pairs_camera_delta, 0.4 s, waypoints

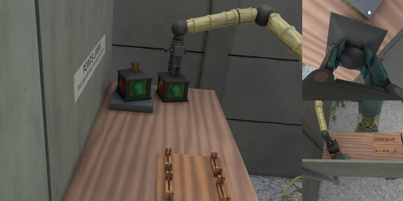R 129 -170 1743, -9 91 41, -25 -42 87, 47. Base. Camera 1572, 8 -91 -41

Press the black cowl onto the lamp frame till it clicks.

position x=-1 y=+9 z=+4 grip=-10 | base forward=+0 left=+0 turn_left=+0.0
